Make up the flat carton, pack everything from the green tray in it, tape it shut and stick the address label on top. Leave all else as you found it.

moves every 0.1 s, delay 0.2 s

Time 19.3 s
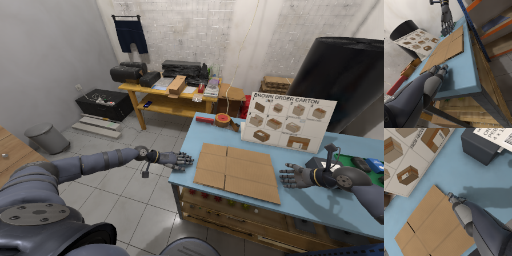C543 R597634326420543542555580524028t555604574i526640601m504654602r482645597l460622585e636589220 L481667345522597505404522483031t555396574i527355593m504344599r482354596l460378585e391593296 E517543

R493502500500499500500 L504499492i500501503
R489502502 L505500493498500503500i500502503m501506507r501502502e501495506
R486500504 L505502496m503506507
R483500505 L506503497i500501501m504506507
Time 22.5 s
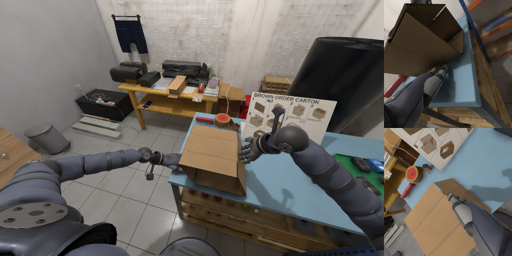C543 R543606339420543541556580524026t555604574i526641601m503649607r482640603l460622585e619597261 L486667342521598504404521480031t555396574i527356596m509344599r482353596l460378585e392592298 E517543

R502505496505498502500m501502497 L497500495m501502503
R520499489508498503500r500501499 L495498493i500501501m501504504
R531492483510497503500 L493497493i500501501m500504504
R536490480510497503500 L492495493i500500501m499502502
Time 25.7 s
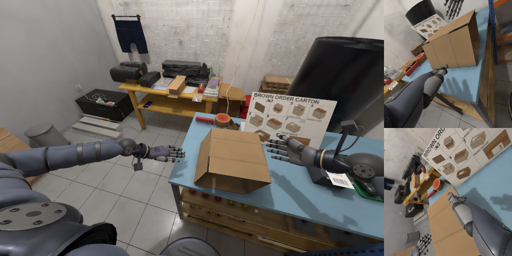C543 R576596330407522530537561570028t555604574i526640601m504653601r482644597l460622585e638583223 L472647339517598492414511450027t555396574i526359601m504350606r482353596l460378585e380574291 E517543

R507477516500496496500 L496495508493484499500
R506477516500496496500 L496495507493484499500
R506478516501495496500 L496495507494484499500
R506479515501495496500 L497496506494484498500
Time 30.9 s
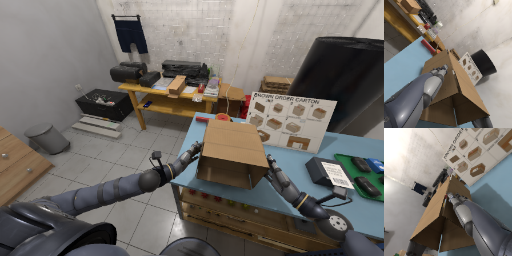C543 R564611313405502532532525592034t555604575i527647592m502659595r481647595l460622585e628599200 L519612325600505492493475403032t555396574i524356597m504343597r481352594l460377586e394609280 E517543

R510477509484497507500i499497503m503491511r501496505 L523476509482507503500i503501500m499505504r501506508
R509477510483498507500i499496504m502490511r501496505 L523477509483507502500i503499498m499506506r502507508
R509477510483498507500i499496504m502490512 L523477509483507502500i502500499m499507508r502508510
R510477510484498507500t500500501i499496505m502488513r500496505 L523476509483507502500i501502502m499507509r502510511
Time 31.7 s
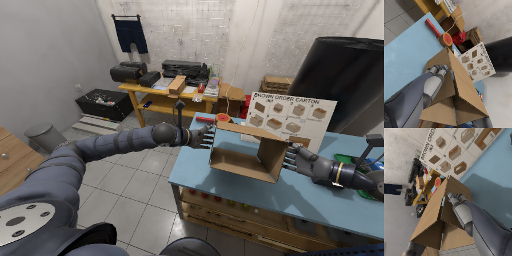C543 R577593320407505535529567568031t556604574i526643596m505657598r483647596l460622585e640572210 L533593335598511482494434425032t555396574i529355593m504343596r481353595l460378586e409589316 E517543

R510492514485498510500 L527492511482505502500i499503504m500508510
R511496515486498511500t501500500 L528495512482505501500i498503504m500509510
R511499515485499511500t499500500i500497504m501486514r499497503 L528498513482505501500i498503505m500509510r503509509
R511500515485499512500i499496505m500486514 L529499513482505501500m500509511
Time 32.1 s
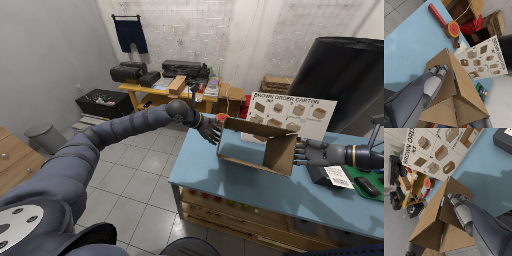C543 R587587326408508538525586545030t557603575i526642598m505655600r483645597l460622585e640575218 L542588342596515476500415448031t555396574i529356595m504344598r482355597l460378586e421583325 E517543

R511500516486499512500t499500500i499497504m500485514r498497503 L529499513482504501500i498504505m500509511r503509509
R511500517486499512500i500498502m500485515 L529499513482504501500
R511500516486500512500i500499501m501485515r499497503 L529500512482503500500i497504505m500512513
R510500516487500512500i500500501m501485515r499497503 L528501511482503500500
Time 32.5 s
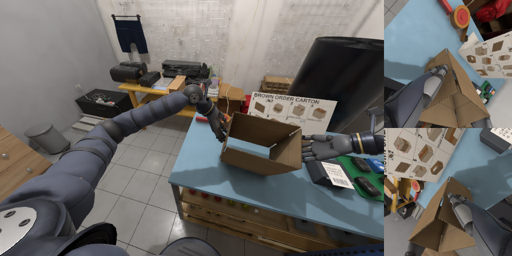C543 R595588332408508539518596521030t556603575i526642599m504655600r483644598l460622585e639577229 L551588350593517469507405470031t555396574i528356596m504344599r482356598l460378586e436580331 E517543

R507502515488500511500 L526502509484503499500m500512513
R505504513490501511500i501499501m501484516 L523504507486502498500
R501507510494501510500i500496504m502483516r499496504 L519506504488501497500i497504504r503507507
R498510508497500509500i501499500 L516509501491500496500m500510511
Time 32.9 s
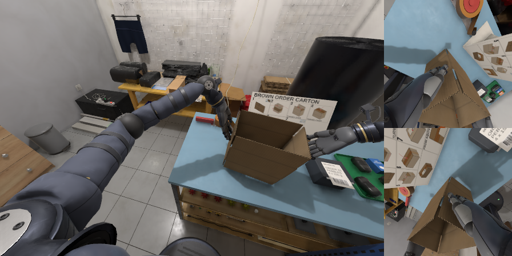C543 R603589337408509539510599500031t555604575i526643598m504655600r482644597l460622585e637577241 L559590356591517463515402490030t555396574i528357597m504345600r482357599l460378586e452576333 E517543

R494512507499500508500r499496504 L513511499494500495500r503506507
R492514506500500507500i501502497m502484515r499497504 L510513496495500495500i498503503r503506506
R491513505 L509512495m500512512r503506506
R492512504i501502496r499499502 L510510495496499494500r503506506
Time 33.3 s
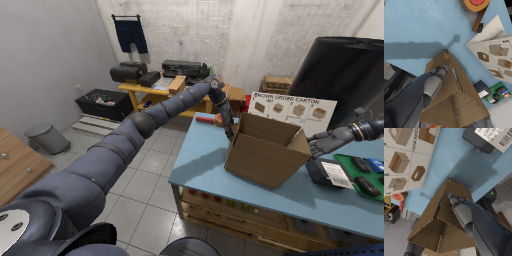C543 R607593340408510539505599487029t555604575i526641600m504654602r483643599l460622585e635578246 L563594359590517459519402502030t555396574i527357597m504345600r482357599l460378586e461576333 E517543

R492512504i500503496r500501499 L512509495
Rr500503497 Li498502502m500512511r502503504
R492506506503501508500m501489510r501503496 L513507495r502503503
R491505505m502490509 Li499501501r502504504
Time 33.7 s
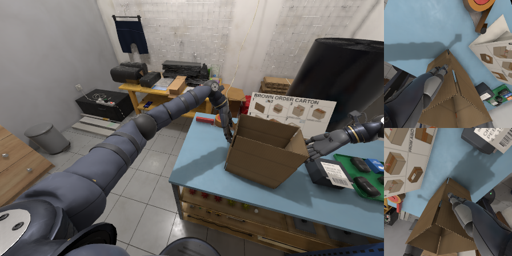C543 R608597341408512539506599485027t555604575i527640601m505649606r481641602l460622585e635579248 L563598361589519459522402503029t555396574i526358598m504347602r483358600l460378586e463577334 E517543

Rm502491508 Li500501501r503505505
Ri500499500m502491508r500501499 Lm501512511r502503503
R494505504i500503496m502492507 L510505496i501500501m501510510
R499506502m502493507 L505505498
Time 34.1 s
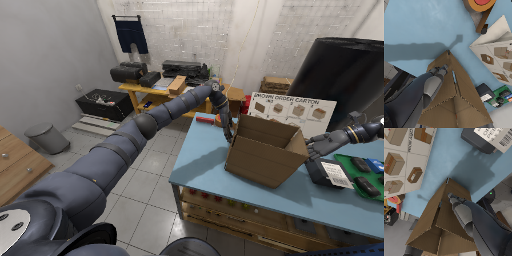C543 R608598341409511539506599485027t555604575i527641600m504650606r482644598l460622585e635579248 L563598361589520459523403503028t555396574i525358598m504348603r483358601l460378586e463576333 E517543

R506506499m502494506 L499506501i501500500r502502501
R512505496m502496504 L492505504i501499498r501501501
R515499492503501504500m501495504 L486500505498499492500m501506506r500497497e479509499
R513492487504501502500i500499500m500498502 L480492505500500492500m501502502r498495495
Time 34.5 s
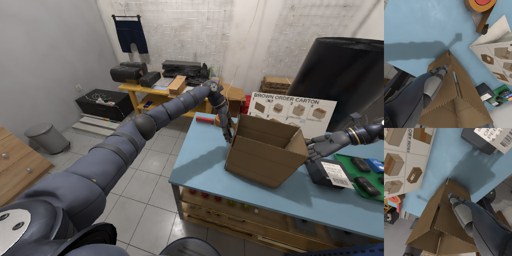C543 R609598340408509539504599485025t555604575i526641600m505647609r482645597l460622585e635580247 L562599361589518458521402504027t555396574i526358599m504351606r484360603l460378586e461577333 E517543

R507480482506502499500i500502497m499508493e510490475 L478481502503501493500m500493494
R502469480508503496500m499509491 L481470498506503492500m499491492
R498461484510503495500m499507493 L488460495508503492500m499492492
R495455491511502495500m499503496 L496454494510501492500
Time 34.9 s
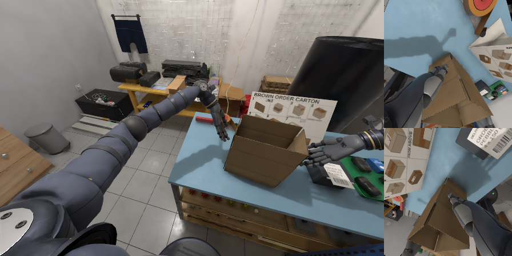C543 R614596335409505540501599489023t555604575i526639602m506643612r482645597l460622585e637578239 L555597362590511458514401504025t555396574i527357597m505356611r483356599l460378586e451579332 E517543

R494458496511500496500 L501458495509500492500m500500499
R495467499509500498500 L501467496507500494500m500500499
R497481500506500499500 L501480498505501497500m500501500
R499492500 Lm500497496
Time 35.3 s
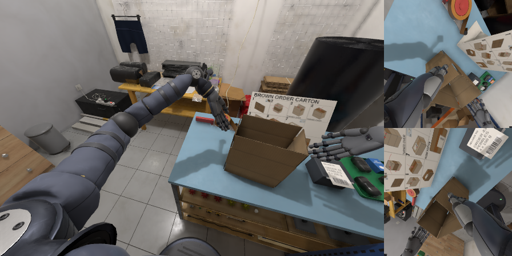C543 R612576330411506544510599507028t555604575i526640601m504653603r482645597l460622585e640572231 L551576360590505457500401489029t555396574i527357597m504349605r483355598l460378586e446575334 E517543

L501499500500500499500
Lm500495494
hold
hold
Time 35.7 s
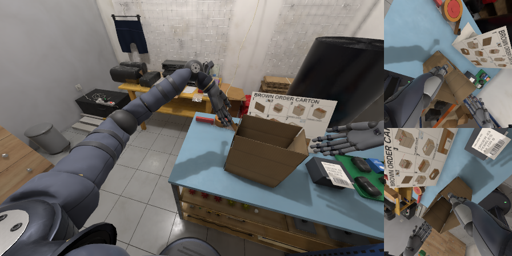C543 R612571330411504545511599512028t555604575i526640601m504653602r482645597l460622585e640571230 L551571359590504457497401485028t555396574i527357597m504351607r483355598l460378586e445574334 E517543

R503500503500497500500 L500500498500497500500m500501500
R505500507500495500500 L503500495500495500500m500497496
R496500510 L510500493e502497501
R482500511 L519500491
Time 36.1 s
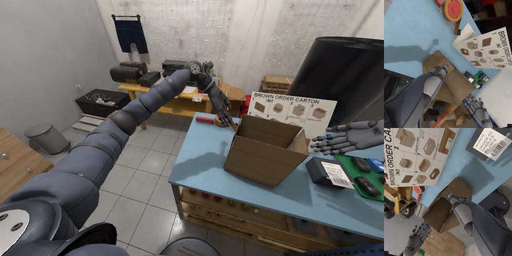C543 R612571331409504542510599512028t555604575i526640601m504653602r482645597l460622585e640571232 L552571359591504459498401485027t555396574i527357597m504352608r483355598l460378586e445574334 E517543

R470502513499500498500 L530502486501500502500
R462507515498500496500 L538507483502499504500
R462518516497501493500i501503496 L538518484503498508500m500497496
R466529515495502489500 L534529486504498511500
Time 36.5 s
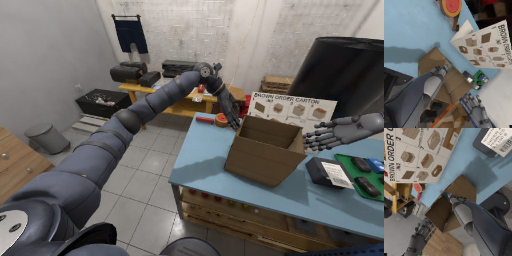C543 R603572336409507540512599511029t555604575i526641601m505654600r482645597l460622585e639573238 L562572354592507461500401483029t555396574i527357597m504348604r483355598l460378586e449573334 E517543

R474538512493503487500 L527537489506498513500m501498496
R481543510493503487500i500499500m497499501 L521543493506498514500m501497494
R487545507493503487500i500503496m496500500 L514545496506497514500e519499497
R492544505494502488500 L509544498506497513500m501497494e516500497
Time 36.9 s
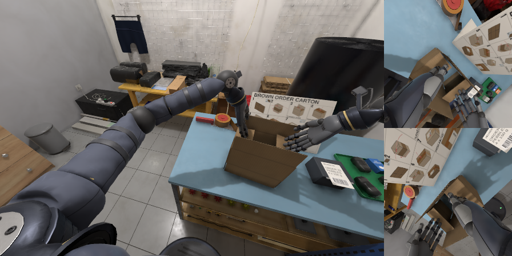C543 R591585342413527542531595503028t555604575i527641600m506652603r482645597l460622585e637574245 L575585349590526465518405476028t555396574i527357597m504350606r483355598l460378586e462570334 E517543

R499536501495502489500m497503497 L501535501505498512500m500495494e512499498
R505525498495502491500i500503496m498504496 L495525503504498510500m500494493
R510515496496502492500i500499500m499503497e501496500 L490515506503498508500m499494493
R512510496497502493500i500502497m499504496r500501499e502494498 L488510506503499507500
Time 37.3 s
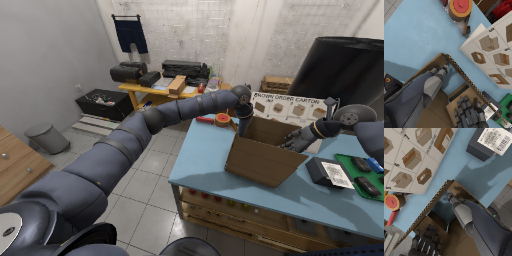C543 R588602343421545541548588495027t555604575i527641600m503651605r482644598l460622585e634576249 L577602348584546471537412469029t555396574i527357597m505348602r483355598l460378586e470569333 E517543

R512506496497501494500 L488507507502499506500m499495494
R513506496497501496500m500503496 L488506507501498505500m499495494
Rm500504495r500503496 Lm498493492
R510502498r500506493 L493503506500499502500m497491489
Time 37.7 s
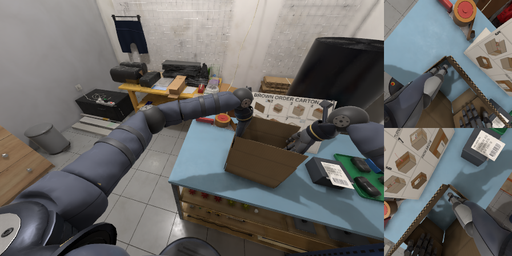C543 R591605342426553541554583491027t555604575i526640601m503651605r482641602l460622585e635575250 L575605349580553473544417467027t555396574i527357597m506351606r483355598l460378586e471568333 E517543

R498490502501499503500m501506492r500507492 L505491501498500497500
R487476507504498508500m501506493r500507491 L516477495496501492500m497490488
R485461506505498509500m501505493r500504495 L517462493496501491500m499493491
R489454503504498508500m500505494r500500499 L509454494497501491500
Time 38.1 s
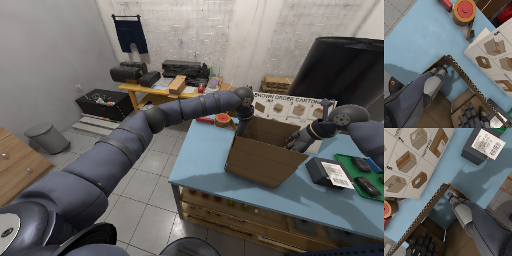C543 R589603343424550541552585491028t555604575i526640601m504652603r482646596l460622585e634575250 L577603348582550473542415468030t555396574i527357597m503346601r483355598l460378586e471568332 E517543

R496451500503498508500m500503495r500498503 L501451497497501492500m500499499
R501452499503498507500m500501498 L497452501497501493500m501502504e495481503
R505452498503499507500m500499501 L494452503497502493500m501504506
R507455497503499506500r500499501 L492455503497502494500m501504506
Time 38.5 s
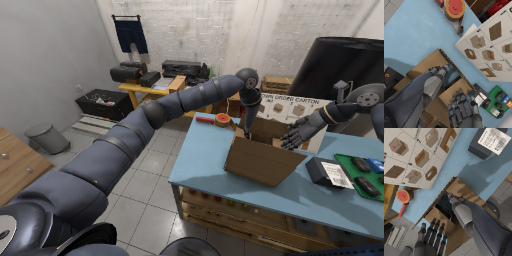C543 R585585345418539542542591497030t555604575i526640601m504657598r483647595l460622585e634572253 L581585346587539469531409472032t555396574i527357597m503342595r483355598l460378586e473564333 E517543

R504473497502499503500m500501498 L495473502498501496500
R501491499m500501498 L498491500
R500500500500500501500 Lm500499499
Rm500501498
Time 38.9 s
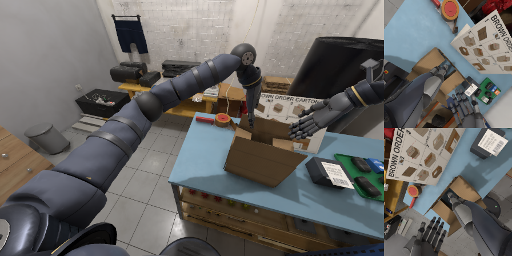C543 R587567343415531542535594501028t555604575i526640601m504653603r483645597l460622585e634567254 L578567347589531466523406475030t555396574i527357597m504346601r483355598l460378586e470557334 E517543

Rm500502497
hold
R501494500 L499495500
R503485499501500502500e501492500 L497486501499500498500
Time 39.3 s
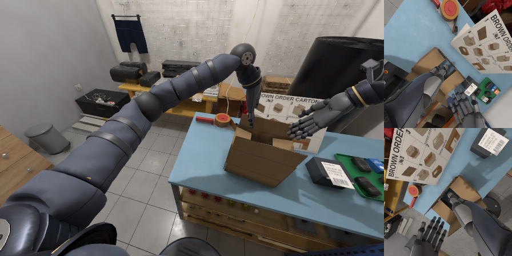C543 R587567343415531542534594501027t555604575i526640601m504651605r483645597l460622585e634567254 L578567347589531466523406475030t555396574i527357597m504345600r483355598l460378586e470557334 E517543

R501483494503496500500 L496483503501503498500
R498489486505491496500 L496489505506509499500
R495494482506487493500 L497494506509513500500
R495496482506486492500 L498496506509514500500
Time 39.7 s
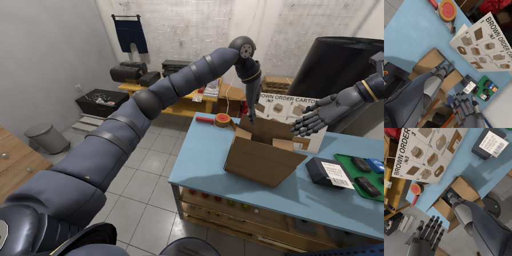C543 R587562341413530539534594505027t555604575i526640601m504651605r483645597l460622585e635565254 L577562348588529463520406472030t555396574i527357597m504345600r483355598l460378586e470555334 E517543

R494497482506486492500 L498498506509514501500
R494498482506486492500 L498499505510513501500
R494499482507486492500 L498499504510513500500
R493500482507486492500 L499499503509514500500
